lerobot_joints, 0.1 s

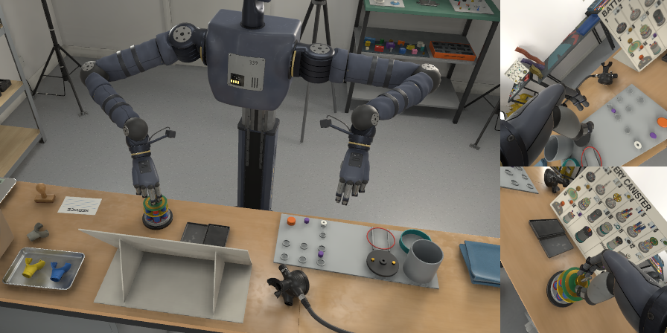R joints 57 61 -76 117 54 -50 26, 490 -190 103, 0 0 -100, 82 57 0, 17, tips 14 30 124, 24 62 125, 6 62 125, -10 40 60, -21 40 55. L joints 88 93 -88 128 67 -60 41, 440 379 234, 0 0 -100, -100 0 0, 31, tips 15 -24 125, 24 -70 126, 6 -70 125, -10 -40 66, -21 -39 59. Torso joints 828. Base. Camera 1375 335 1112, -73 -18 -66, -26 96 3
{"right_j1.pos": 57.5, "right_j2.pos": 60.8, "right_j3.pos": -75.7, "right_j4.pos": 117.0, "right_j5.pos": 54.1, "right_j6.pos": -50.2, "right_j7.pos": 26.5, "right_grip.pos": 17, "right_thumb_x.pos": 14.2, "right_thumb_y.pos": 30.4, "right_thumb_z.pos": 123.8, "right_index_x.pos": 24.0, "right_index_y.pos": 62.0, "right_index_z.pos": 125.2, "right_middle_x.pos": 5.8, "right_middle_y.pos": 62.3, "right_middle_z.pos": 125.3, "right_ring_x.pos": -9.6, "right_ring_y.pos": 40.0, "right_ring_z.pos": 60.0, "right_little_x.pos": -21.0, "right_little_y.pos": 39.9, "right_little_z.pos": 54.6, "left_j1.pos": 87.9, "left_j2.pos": 93.5, "left_j3.pos": -87.8, "left_j4.pos": 128.4, "left_j5.pos": 66.8, "left_j6.pos": -60.3, "left_j7.pos": 40.9, "left_grip.pos": 32, "left_thumb_x.pos": 15.4, "left_thumb_y.pos": -24.1, "left_thumb_z.pos": 124.7, "left_index_x.pos": 24.0, "left_index_y.pos": -69.8, "left_index_z.pos": 125.7, "left_middle_x.pos": 6.3, "left_middle_y.pos": -70.0, "left_middle_z.pos": 125.2, "left_ring_x.pos": -10.2, "left_ring_y.pos": -40.0, "left_ring_z.pos": 66.1, "left_little_x.pos": -21.1, "left_little_y.pos": -38.7, "left_little_z.pos": 59.3, "t1.pos": 828.0, "forward.pos": 0.0, "left.pos": 0.0, "turn_left.pos": 0.0}

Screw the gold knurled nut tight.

{"right_j1.pos": 53.4, "right_j2.pos": 57.2, "right_j3.pos": -72.6, "right_j4.pos": 121.5, "right_j5.pos": 36.6, "right_j6.pos": -64.8, "right_j7.pos": 55.4, "right_grip.pos": 2, "right_thumb_x.pos": 16.5, "right_thumb_y.pos": 43.9, "right_thumb_z.pos": 120.1, "right_index_x.pos": 22.8, "right_index_y.pos": 55.3, "right_index_z.pos": 123.2, "right_middle_x.pos": 5.6, "right_middle_y.pos": 54.3, "right_middle_z.pos": 121.9, "right_ring_x.pos": -9.7, "right_ring_y.pos": 40.1, "right_ring_z.pos": 58.7, "right_little_x.pos": -20.9, "right_little_y.pos": 40.0, "right_little_z.pos": 53.7, "left_j1.pos": 87.9, "left_j2.pos": 93.5, "left_j3.pos": -87.8, "left_j4.pos": 128.4, "left_j5.pos": 66.8, "left_j6.pos": -60.3, "left_j7.pos": 40.9, "left_grip.pos": 32, "left_thumb_x.pos": 15.4, "left_thumb_y.pos": -24.1, "left_thumb_z.pos": 124.7, "left_index_x.pos": 23.9, "left_index_y.pos": -69.9, "left_index_z.pos": 125.6, "left_middle_x.pos": 6.2, "left_middle_y.pos": -70.0, "left_middle_z.pos": 125.2, "left_ring_x.pos": -9.8, "left_ring_y.pos": -40.7, "left_ring_z.pos": 66.5, "left_little_x.pos": -20.8, "left_little_y.pos": -38.7, "left_little_z.pos": 59.3, "t1.pos": 828.0, "forward.pos": 0.0, "left.pos": 0.0, "turn_left.pos": 0.0}
